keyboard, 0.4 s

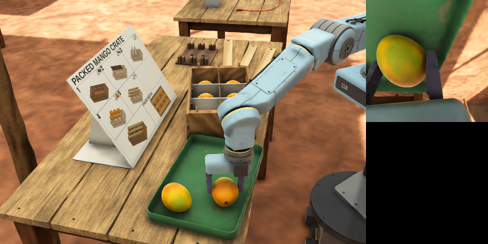R 106 665 731, 1 100 -8, 100 -1 2, 64. Camera 708, -2 54 84, 100 4 0

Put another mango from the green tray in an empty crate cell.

> r9 w4 x1
